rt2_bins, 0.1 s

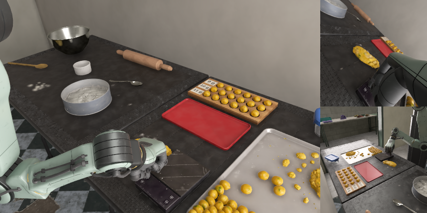R 277 -168 41, 7 0 -100, 99 9 7, 0, tips 27 53 96, 23 57 149, 7 53 90, -13 48 80. Base. Camera -130 -488 614, 70 44 -56, 49 -87 -7

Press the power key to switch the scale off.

0 129 127 135 128 128 126 255 128 128 128 128 128 128 128 128 128 128 128 128 128 128 128
